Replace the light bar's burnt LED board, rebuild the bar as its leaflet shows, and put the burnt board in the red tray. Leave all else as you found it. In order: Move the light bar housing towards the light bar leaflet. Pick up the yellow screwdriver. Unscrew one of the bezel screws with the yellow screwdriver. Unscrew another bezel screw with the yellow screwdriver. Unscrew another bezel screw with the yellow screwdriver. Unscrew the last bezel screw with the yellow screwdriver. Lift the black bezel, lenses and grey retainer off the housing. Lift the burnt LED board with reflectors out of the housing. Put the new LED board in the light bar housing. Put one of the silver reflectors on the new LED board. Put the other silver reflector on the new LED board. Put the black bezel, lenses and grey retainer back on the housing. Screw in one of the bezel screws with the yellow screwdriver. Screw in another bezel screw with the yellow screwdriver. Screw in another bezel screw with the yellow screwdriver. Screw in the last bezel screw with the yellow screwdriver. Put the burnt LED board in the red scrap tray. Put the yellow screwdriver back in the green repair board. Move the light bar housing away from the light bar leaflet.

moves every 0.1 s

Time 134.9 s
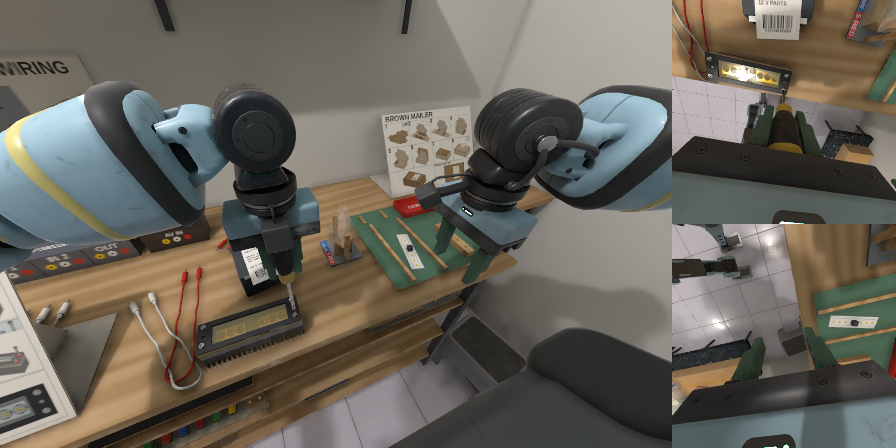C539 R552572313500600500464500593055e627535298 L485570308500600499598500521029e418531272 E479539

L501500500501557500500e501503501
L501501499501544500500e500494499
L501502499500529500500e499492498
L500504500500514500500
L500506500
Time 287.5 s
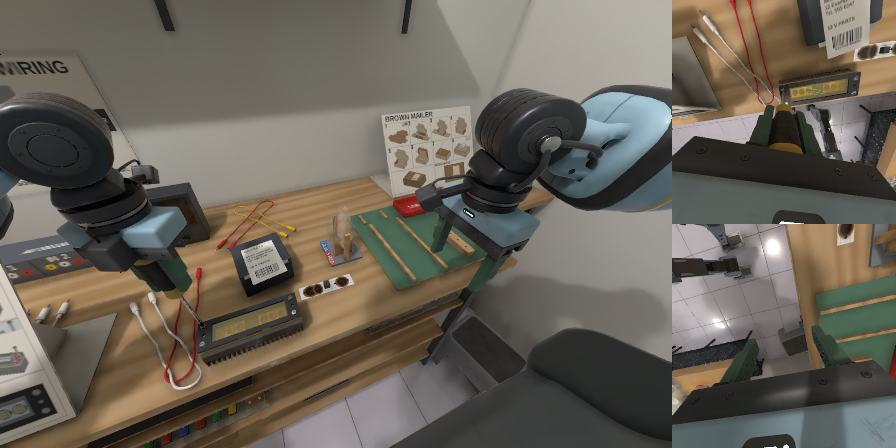C539 R552572312500600499464501593075e627534298 L443571302501600500600499498029e387527249 E479539

L499493500500472500500
L499494500500456500500e500489496
L499498500500446500500e501489497
L499499500499442500500
L499500499499441500500e501491497
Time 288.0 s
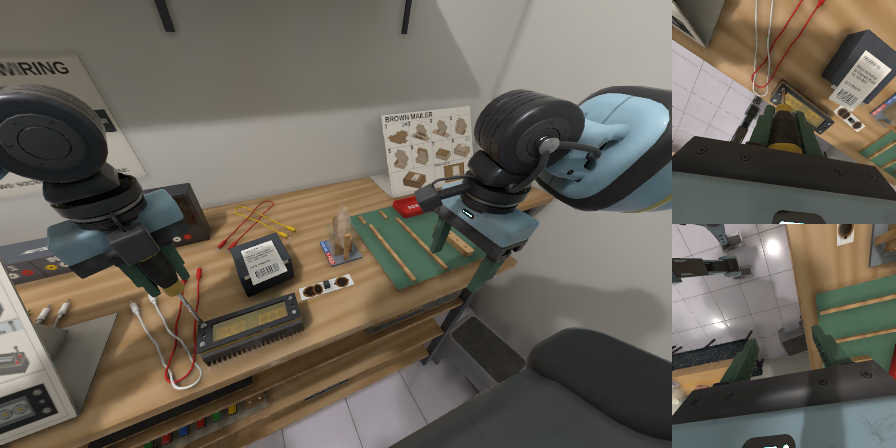C539 R552572312500600499464501593075e627534298 L442569302501600500562500578029e387523248 E479539

L499500499499440500500
L500499499500441500500e501491497
L500499499500441500500
L500500499500441500500e502488496
L500501499499441500500
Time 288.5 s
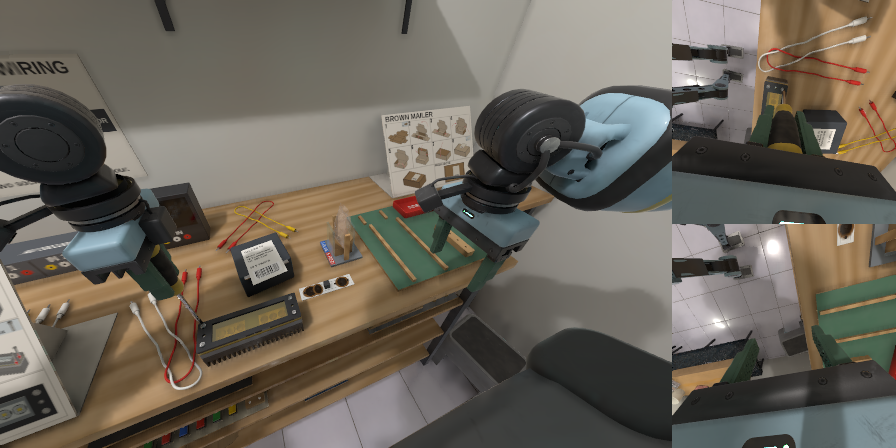C539 R552572312500600499464501593075e627534298 L442569301500600500457499590029e388518246 E479539

L500499499499441500500e503488497
L501499499500440500500
L501500499500440500500e503489497
L501501499500441499500
L502499499500441499500e504489497
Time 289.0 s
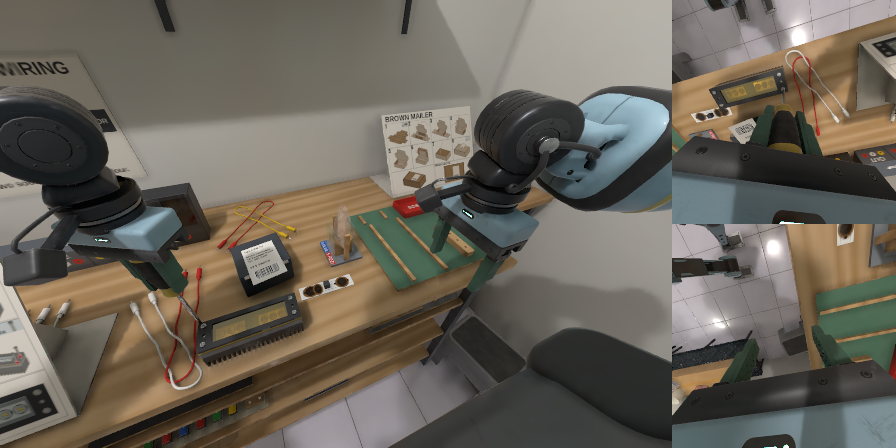C539 R552572312500600499464501593075e627534298 L443570301500600500400500501029e390512244 E479539

L502499500500441500500
L502500500499441500500e507486498
L501500501499441500500
L501499501500441500500e507486497
L501499501500440500500
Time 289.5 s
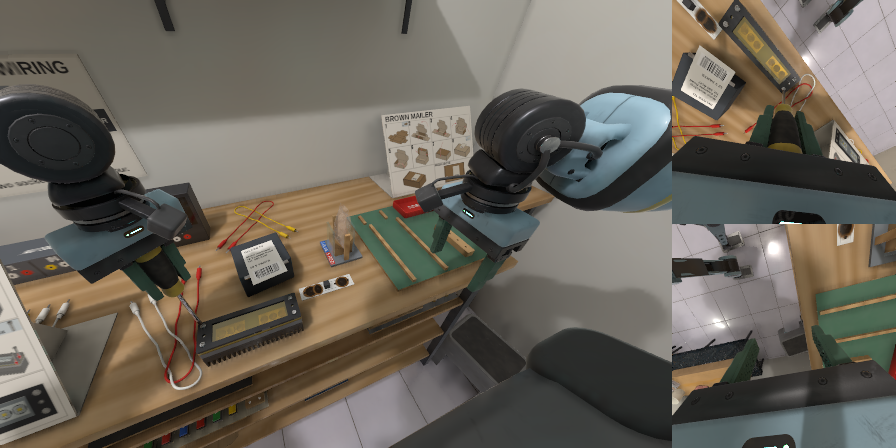C539 R552572312500600499464501593075e627534298 L443570301500600500455499411029e393505243 E479539

L501500501500443500500
L500501501500456500500
L500502500500471500500e499501500
L500504500500485500500
L500506500
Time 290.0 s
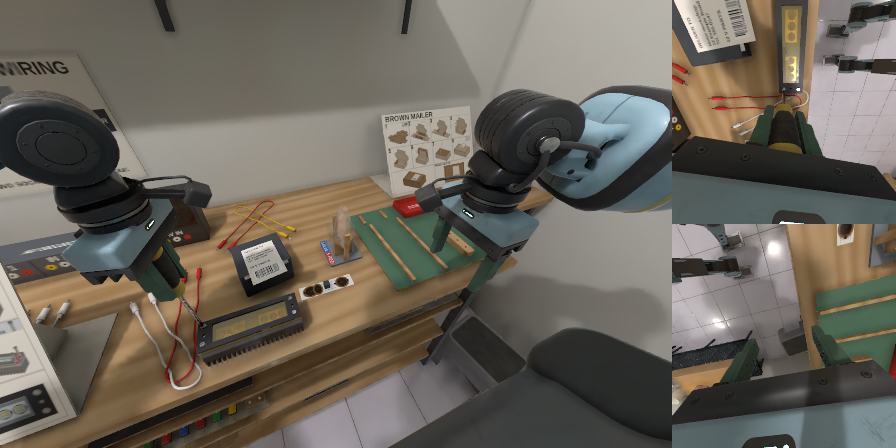C539 R552572312500600499464501593075e627534298 L444571301500600500513500401029e394503243 E479539

L500504500
hold
hold
L500502500500519500500
L500502499500538500500
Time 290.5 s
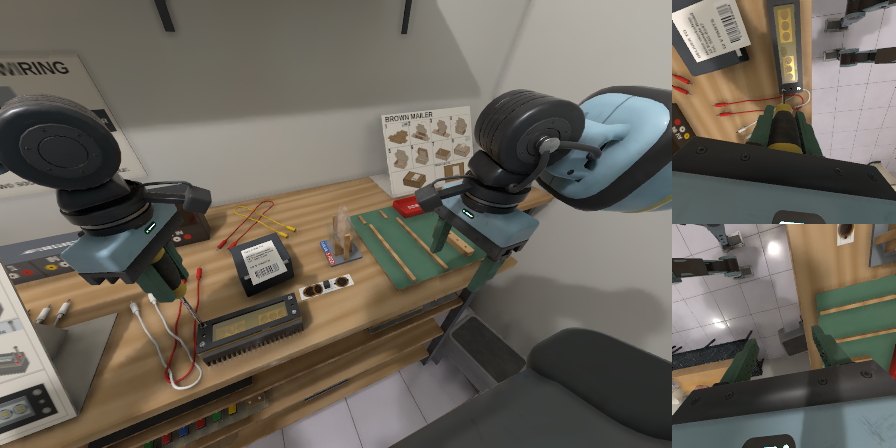C539 R552572312500600499464501593075e626534298 L444571301500600500494500400029e394505243 E479539

L499502499500548500500e494511502
L499502499500553500500
L498502499500555500500
L498502499500556500500e495511502
L498502500500556500500
